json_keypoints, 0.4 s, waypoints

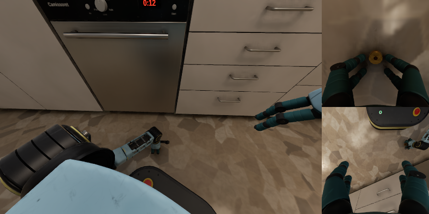R 379 -158 603, 0 0 -100, 0 100 0, 112, tips 19 -66 131, 19 66 131, -19 66 131, -19 -66 131. L 360 230 20, 0 0 -100, -89 -45 0, 40, tips 18 28 131, 19 -28 131, -19 -28 131, -19 29 131. Base. Head 32 49. Camera 118 41 831, 56 35 -75, 52 -85 0
{"right": {"points": [379.6, -158.5, 722.8, 379.4, -224.3, 602.8, 379.4, -92.6, 602.9], "thumb": [18.6, -65.9, 131.2], "index": [18.6, 65.7, 131.2], "middle": [-18.6, 65.7, 131.2], "ring": [-18.6, -65.7, 131.2]}, "left": {"points": [359.5, 230.5, 139.6, 332.8, 216.7, 19.5, 386.7, 244.1, 19.6], "thumb": [18.4, 28.2, 131.2], "index": [18.6, -28.4, 130.9], "middle": [-18.6, -28.2, 131.2], "ring": [-18.6, 28.6, 131.3]}, "base": [0.0, 0.0, 0.000], "head": [0.550, 0.849]}

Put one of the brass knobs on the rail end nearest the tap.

{"right": {"points": [379.6, -158.6, 722.8, 379.4, -224.4, 602.8, 379.4, -92.7, 602.8]}, "left": {"points": [359.3, 230.6, 133.3, 332.6, 216.8, 13.2, 386.5, 244.3, 13.4], "index": [18.6, -28.5, 130.9], "middle": [-18.6, -28.1, 131.2], "ring": [-18.6, 28.7, 131.3]}, "base": [-0.1, 0.0, 0.000]}
